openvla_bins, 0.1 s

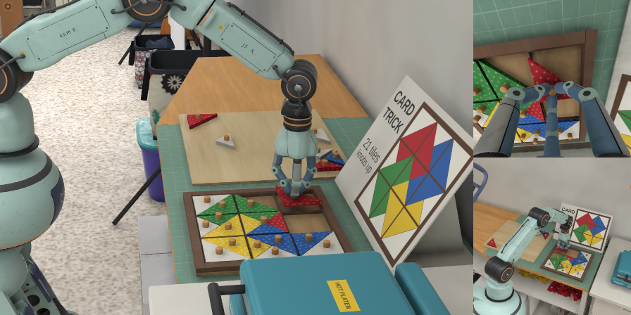R 125 71 1717, -2 91 42, 87 22 -44, 8, tips 0 -11 146, 11 6 146, -10 6 146. Base. Camera 842, 2 -91 -42

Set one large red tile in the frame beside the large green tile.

128 129 129 128 128 128 0 128 128 128 128 128 128 128 128 128 128 128 128
